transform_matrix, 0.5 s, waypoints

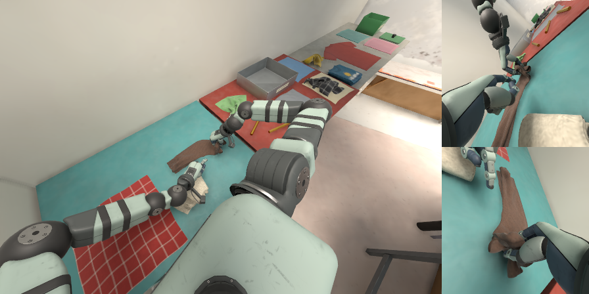R 361 -375 838, -13 -6 -99, 90 42 -14, 5, tips 13 28 106, 19 46 106, 3 45 107, -11 40 102. L 335 -211 854, 15 -34 -93, -33 87 -37, 0, tips 27 -65 80, 25 -93 102, 5 -34 53, -8 -32 49. Base. Head -52 58. Camera 96 -58 1491, 32 -42 -85, -79 -62 0
right matrix: -0.423 0.897 -0.130 0.361 0.906 0.419 -0.061 -0.375 0.000 -0.144 -0.990 0.838; gripper: 0.005; thumb: 0.013 0.028 0.106; index: 0.019 0.046 0.106; middle: 0.003 0.045 0.107; ring: -0.011 0.040 0.102
left matrix: -0.934 -0.325 0.148 0.335 -0.357 0.870 -0.340 -0.211 -0.019 -0.370 -0.929 0.854; gripper: 0.000; thumb: 0.027 -0.065 0.080; index: 0.025 -0.093 0.102; middle: 0.005 -0.034 0.053; ring: -0.008 -0.032 0.049
base: 0.000 0.000 0.000
head: -0.907 1.012

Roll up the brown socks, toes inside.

right matrix: -0.427 0.836 -0.345 0.367 0.904 0.395 -0.160 -0.372 0.002 -0.380 -0.925 0.846; gripper: 0.000; thumb: 0.014 0.047 0.099; index: 0.017 0.037 0.103; middle: 0.004 0.040 0.104; ring: -0.011 0.039 0.102
left matrix: -0.934 -0.324 0.149 0.335 -0.357 0.870 -0.341 -0.210 -0.019 -0.371 -0.928 0.854; index: 0.024 -0.092 0.103
